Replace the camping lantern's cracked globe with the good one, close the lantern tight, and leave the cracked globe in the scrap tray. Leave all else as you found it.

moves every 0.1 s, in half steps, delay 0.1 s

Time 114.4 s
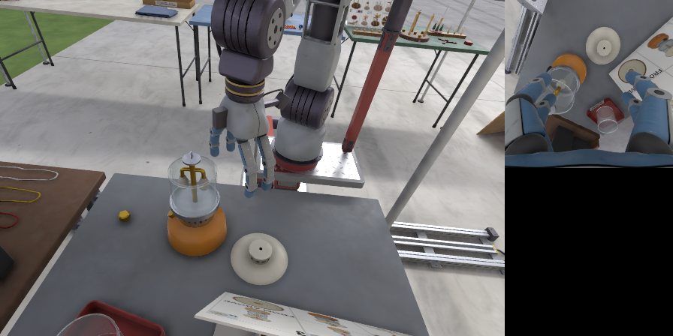C541 R507592345499600500552501414110t519437647i518563647m482562647r482436647e547490419

R547602480499520497500
R538604484498520499500
R530608487500520500500
R524610490500520500500
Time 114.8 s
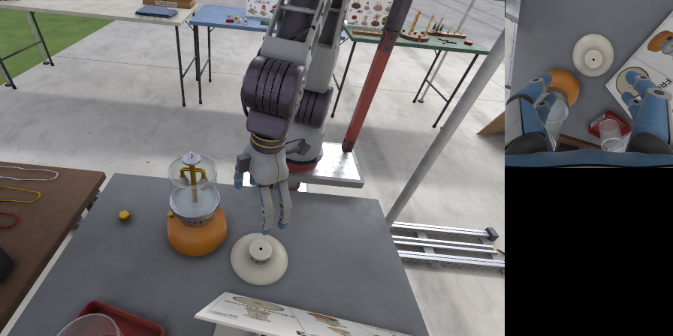C541 R516613340500600500539500408110t519437647i518563647m482562647r482436647e543492407

R516602495498518499500
R510586498498516499500
R503562499500512500500
R501540498499508502500
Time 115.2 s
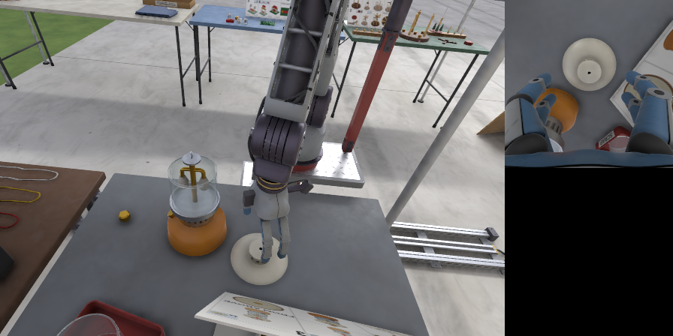C541 R519632339500600501527500404110t519437647i518563647m482562647r482436647e539496393

R500518500
hold
hold
hold
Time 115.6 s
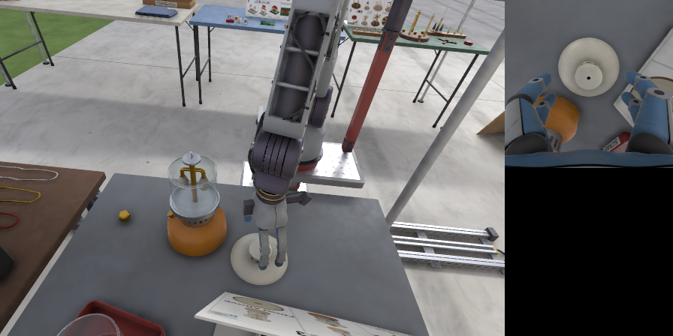C541 R519636339500600500525500403110t519437647i518563647m482562647r482436647e538497392

R500512500t500504500i500497500m500497500r500503500
R500526500t500508500i500494500m500494500r500507500
R501546498t500510500i500491500m500491500r500510500
R501558498t500509500i500490500m500489500r500511500
R500554500t500506500i500489500m500489500r500511500
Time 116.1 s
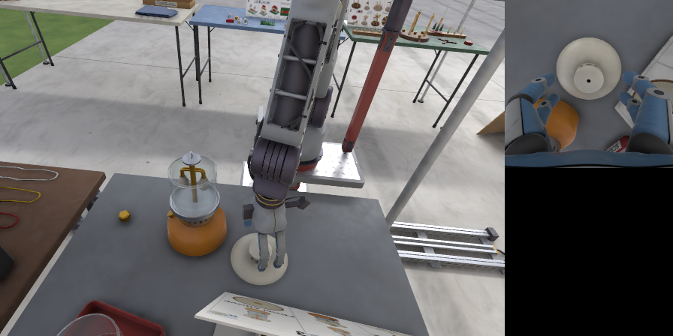C541 R519642339500600500525500403093t519446647i518555647m482555647r482445647e536501384

R500538500t500505500i500489500m500489500r500511500
R500518500t500505500i500489500m500489500r500511500
Rt500506500i500489500m500488500r500511500
Rt500507500i500488500m500488500r500511500
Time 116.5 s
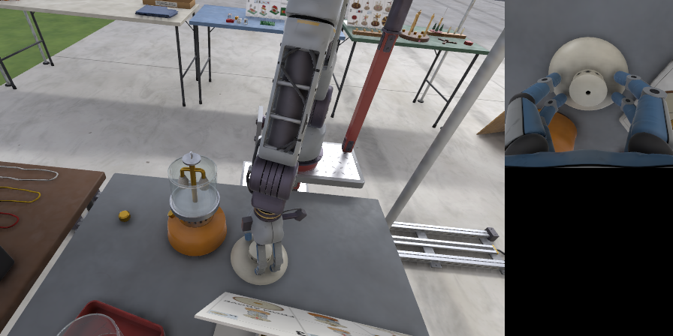C541 R519649339500600500525500403073t519453647i518542647m482542647r482458647e534503380

Rt500508500i500488500m500488500r500512500
Rt500508500i500488500m500488500r500512500
Rt500509500i500495500m500495500r500506500
Rt500510500i500494500m500495500r500505500
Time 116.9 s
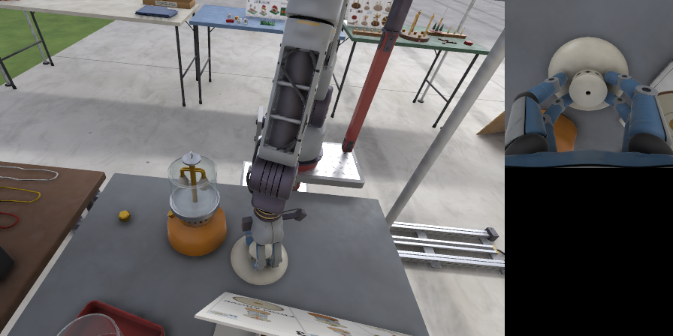C541 R519649339500600500525500403050t519463647i518528647m482528647r482471647e534503380

Rt500511500i500499500m500499500r500500499
Rt500501499i500495499m500495499r500504499
Rt500504498i500487496m500487496r500513496
Rt500509496i500480493m500480493r500520494
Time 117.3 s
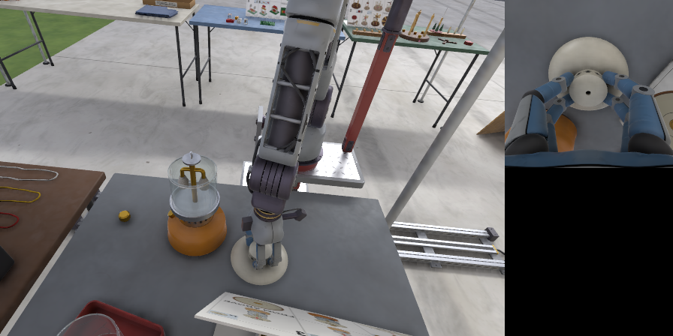C541 R519649339500600500525500403041t519470647i518527647m482527647r482471647e534503380

Rt500512496i500480493m500480493r500523493
Rt500513496i500479493m500479493r500525492
Rt500515496i500477492m500477492r500527491
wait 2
R500488500
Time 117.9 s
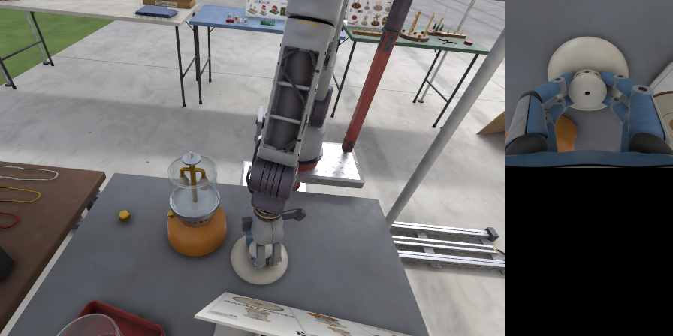C541 R519649339500600500525500403037t519471646i518525646m482524646r482472646e534503380

R500474500
R500450500500496500500
R500430500501492498500
R497408501500486500500
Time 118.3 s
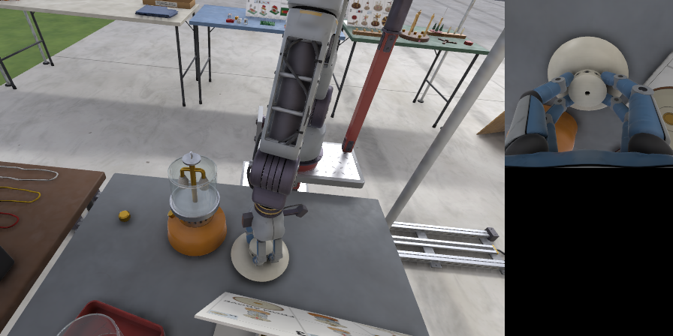C541 R519642339500600500527500404037t519472646i518525646m482524646r482472646e537499388

R492396502500484500500
R488388505500484500500
R486386504501484498500
R483388507501482498500
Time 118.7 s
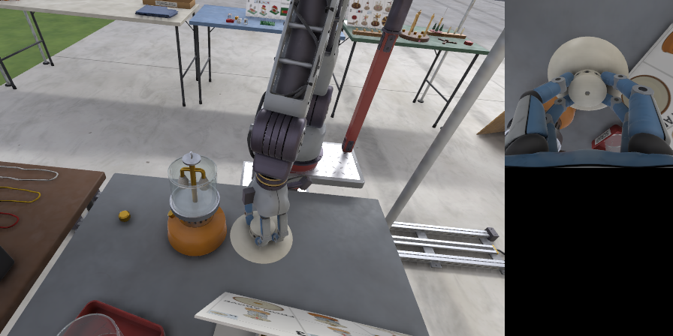C541 R517621340500600500537500407037t519472646i518525646m482524646r482472646e543492405

R479388509500482500500
R474390511500482500500
R468392513502484501500
R460396515502484501500
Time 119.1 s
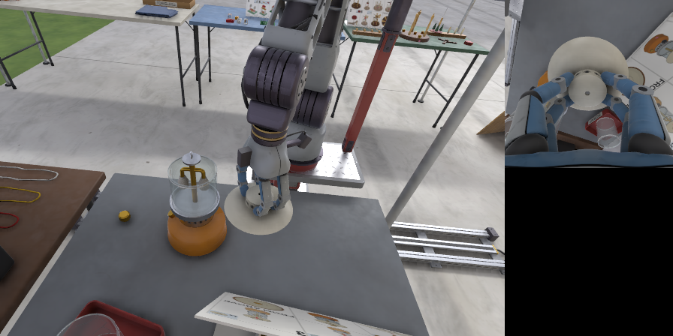C541 R513598342500600499549499413037t519472646i518525646m482524646r482472646e547490419

R453400520500482500500
R441410525500482500500
R428424532500484500500
R414454538502484501500
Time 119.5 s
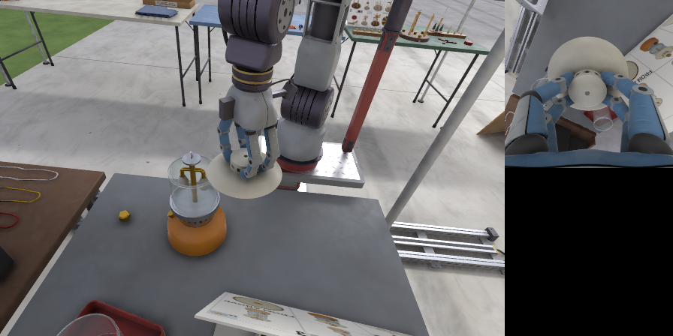C541 R503579346500600499559499419037t519472646i518525646m482524646r482472646e549490425

R405482542502484501500
R406508540502484501500
R421518537500486500500
R447524524502490501500
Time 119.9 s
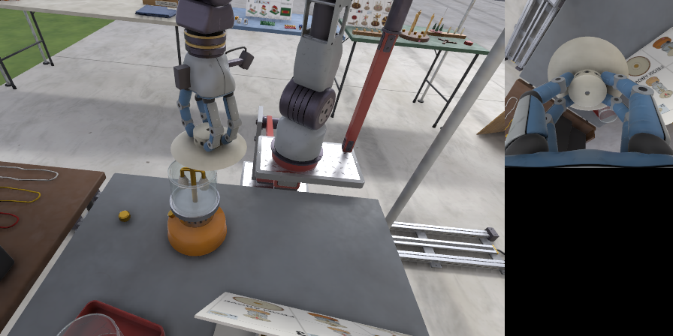C541 R484576355501600500567499426037t519472646i518525646m482524646r482472646e545490422

R471520512
R489514503501498503500
hold
hold
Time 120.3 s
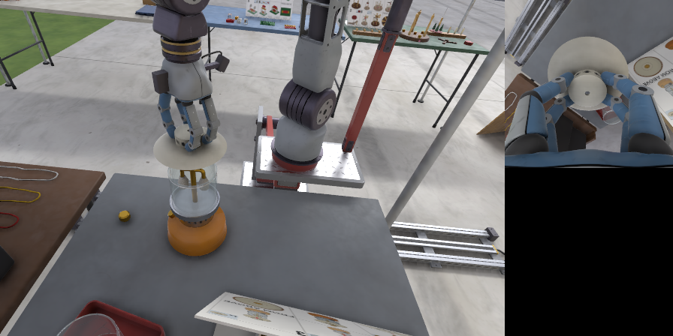C541 R479579357500600500570500429037t519472646i518525646m482524646r482472646e543490421

hold
R501510498
R500524496
R499542497
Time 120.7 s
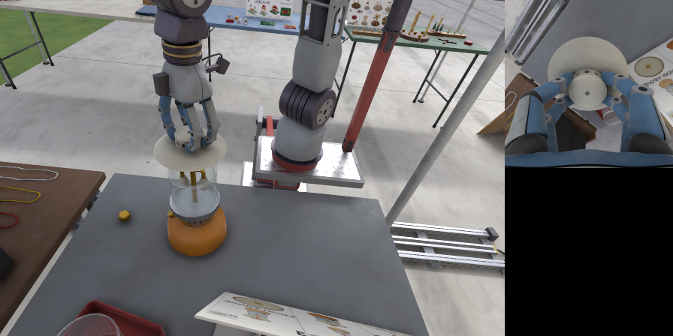C541 R479582357500600500570500429037t519472646i518525646m482524646r482472646e543490420

R500548500
R500544500
R501532498
R500526500
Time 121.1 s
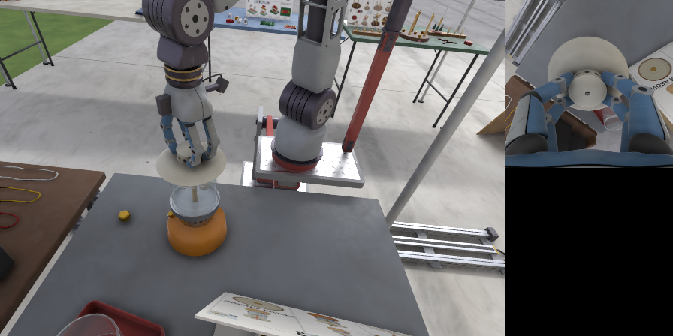C541 R479590357500600500570500429037t519472646i518525646m482524646r482472646e540491418

R500522500
R500520500
R502518501
hold
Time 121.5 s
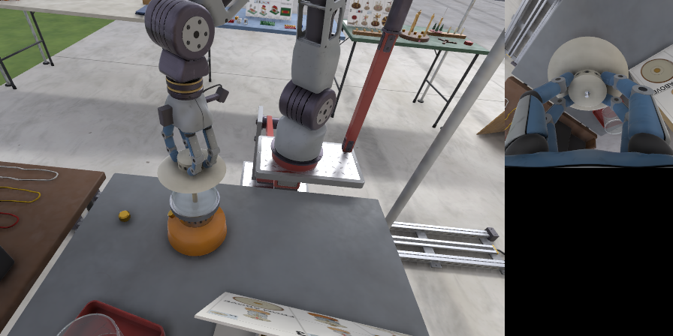C541 R479595357500600500570500429037t519472646i518525646m482524646r482472646e539491417

R500504500
hold
hold
Rt499510498i501482495m501483495r501521494
R498498499t500503500i500494499m500494499r500507499
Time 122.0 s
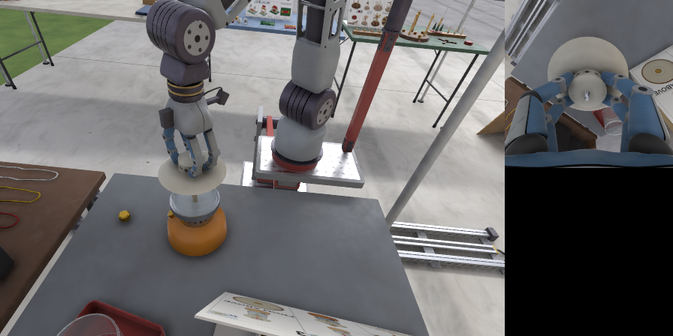C541 R479595357500600500570500429038t519471646i518525646m482524646r482472646e539491416

Rt500499500i500501500m500501500r500500501
R500496500r500499500
R500486500
R500472500t500499500i500500499m500500499r500500499
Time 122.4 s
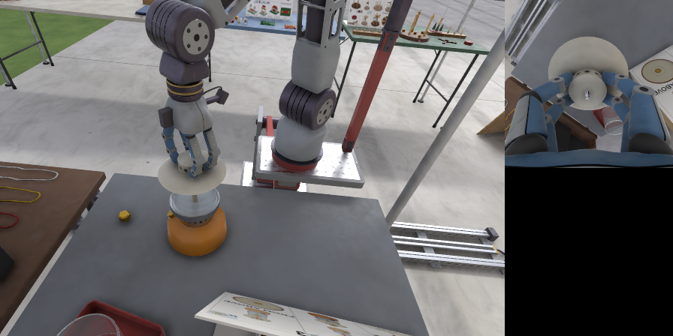C541 R479594357500600500570500429042t519469646i518527646m482527646r482470647e539491417

R496446500500498500500t500497500i500502500m500502500r500498500
R486428501500496500500t500493500i500509500m500509500r500494500
R448436504500490500500t500490500i500513500m500513500r500490500
R410460506501486498500i500511500m500511500
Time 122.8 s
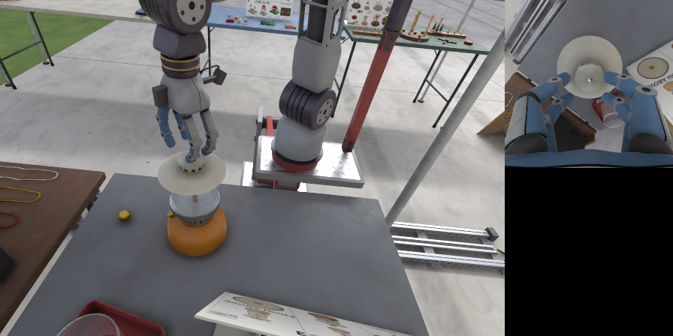C541 R475582357499600500572500431056t519463646i518534646m482534646r482465647e541491419

R387484508501484498500t499497500
R385500507500482500500
R390528507499482502500
R399554507499482502500
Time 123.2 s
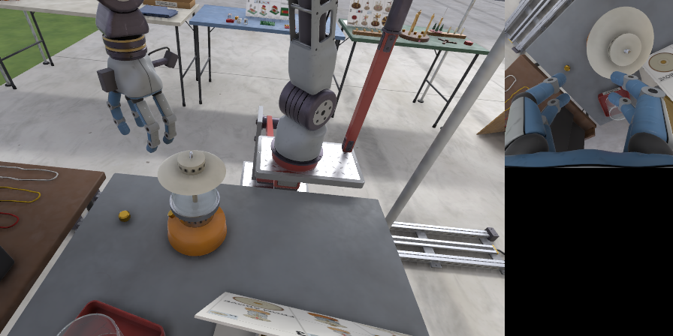C541 R452582359501600500580500440065t518460646i518540646m482540646r482460646e526494411

R413576506500482500500
R427590504500482500500
R442602503501482503500
R452606504501482503500
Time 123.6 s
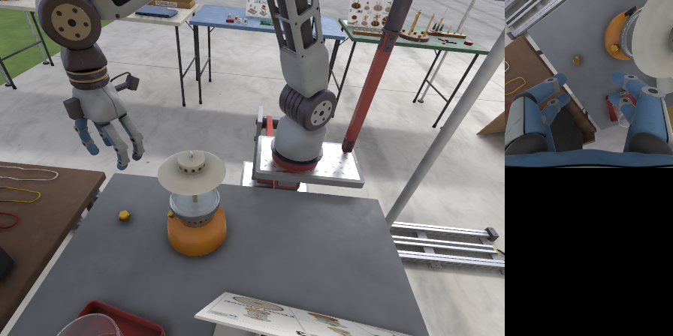C541 R436599360501600500587499451065t518460646i518540646m482540646r482460646e511501404

R462612503499482502500
R469614504499482502500
R477616501499482502500
R484614500499482502500
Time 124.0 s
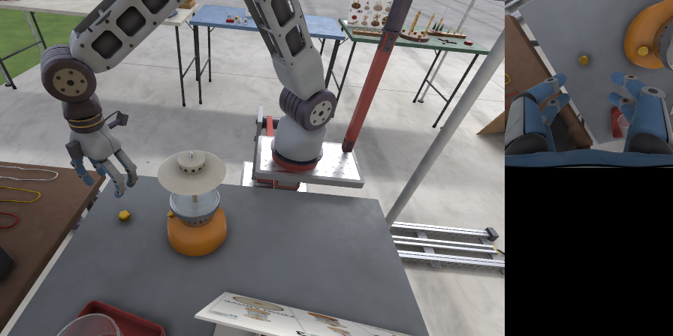C541 R429622360501600500593500463065t518460646i518540646m482540646r482460646e499509399

R490606502500484500500
R493592501500486500500
R496566500499490502500
R499542502499494502500
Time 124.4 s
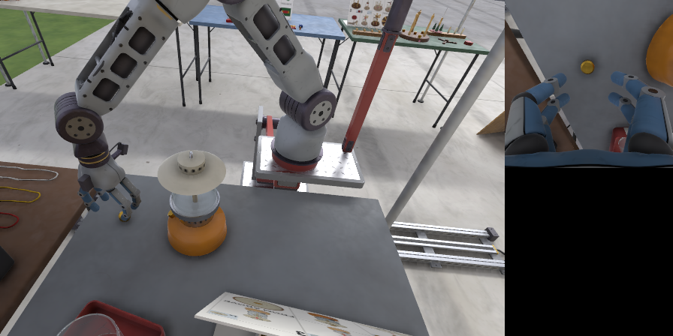C541 R428641361501600500596499472065t518460646i518540646m482540646r482460646e490516395

R500518500
R500508500
hold
hold
R500508500t500504500i500496500m500497500r500504500
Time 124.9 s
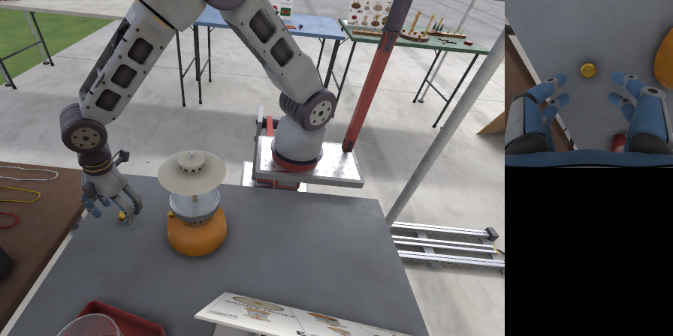C541 R428643361500600500596500473065t518460646i518540646m482540646r482460646e489517394

R499518502t500507500i500493500m500493500r500507500
R501534503t500510500i500490500m500490500r500510500
R501540503t500511500i500489500m500489500r500511500
R500538500t500511500i500488500m500489500r500512500
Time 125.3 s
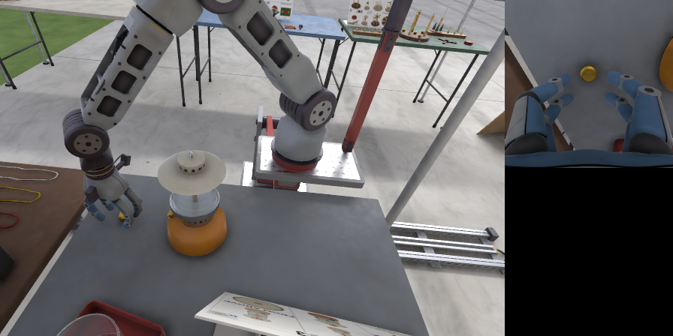C541 R428649361500600500596500473045t518470646i518531646m482531646r482469647e486520393

R500526500t500511500i500489500m500489500r500512500
R500512500t500511500i500489500m500489500r500512500
R500504500t500501500i500497500m500497500r500503500
Rt500505498i500490497m500491497r500509497
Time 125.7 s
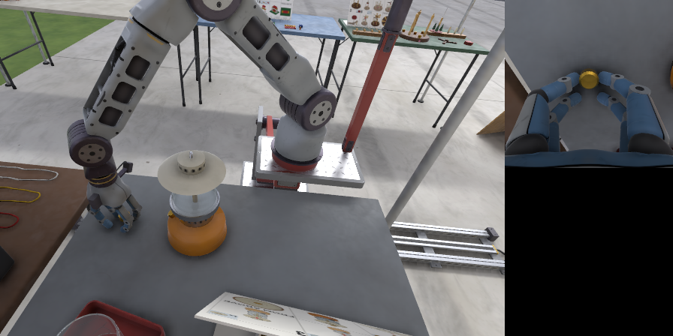C541 R428653361500600500596500473025t518480647i518521647m482519646r482482647e485522392

Rt500512495i500481492m500484493r500516492
Rt500516493i500477490m500479491r500521490
Ri500479491m500486494r500514493
Rt500518494i500477491m500490497r500510497
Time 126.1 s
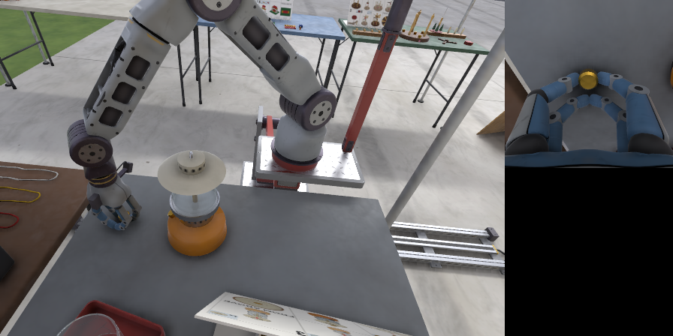C541 R428653361500600500596500473021t518481645i518519645m482506641r482495640e485522392

Rt500517494r500509497
Rm500491496
Ri500476490
R500498500
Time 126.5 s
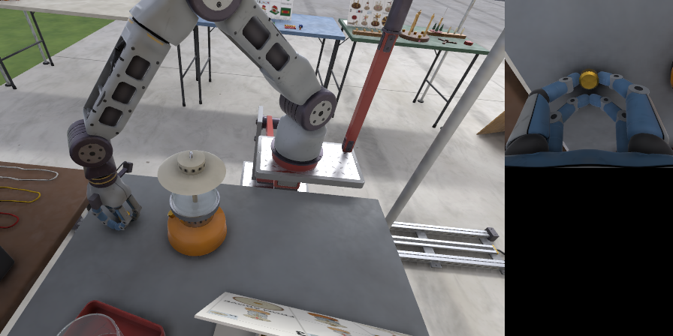C541 R428653361500600500596500473021t518482646i518519646m482506642r482495642e485522392

R500488500
R500472500500498500500
R500448500500492500500
R498424499500486500500
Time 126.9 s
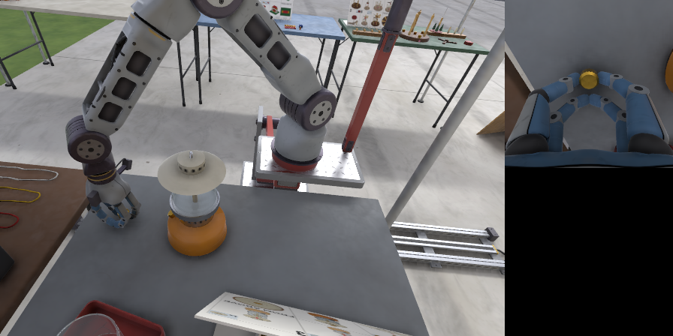C541 R428647361500600500597500475021t518482646i518519646m482506642r482495642e487519393

R500402500500480500500
R501388498500476500500
R503382499500472500500
R505382498500472500500
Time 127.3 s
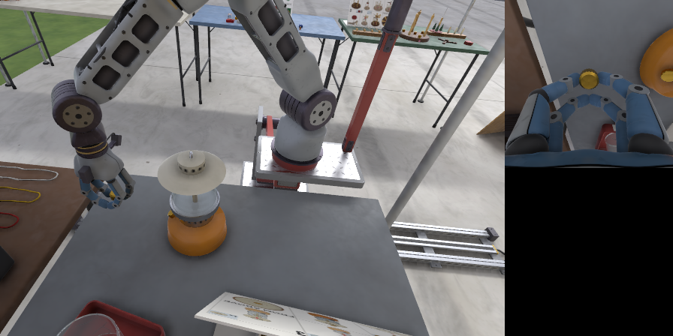C541 R428626361500600500600500491021t518482646i518519646m482506642r482495642e497510398

R512382499501472498500
R520382497501474498500
R532386495500474500500
R545392492500474500500
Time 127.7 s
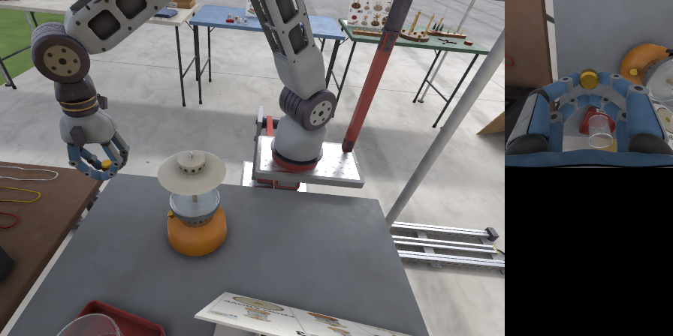C541 R432602360500600500599500510021t518482646i518519646m482506642r482495642e508502403

R564406491501472498500
R583422490501472498500
R600444488500472500500
R610462486500474500500
